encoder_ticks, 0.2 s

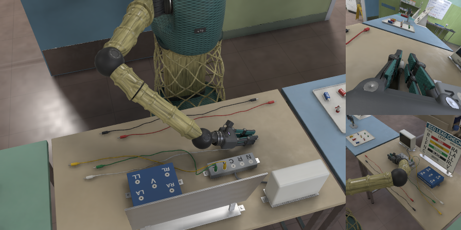R joints 100 31 53 90 24 -37 60, 796 70 29, -2 96 -29, 100 2 0, 18. Torso joints 586. Camera 1608 -418 1275, -63 12 -77, 21 98 -3
3187,2397,2650,3075,2325,1627,2725,18,586

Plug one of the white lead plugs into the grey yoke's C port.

3185,2397,2650,3075,2325,1628,2724,0,586
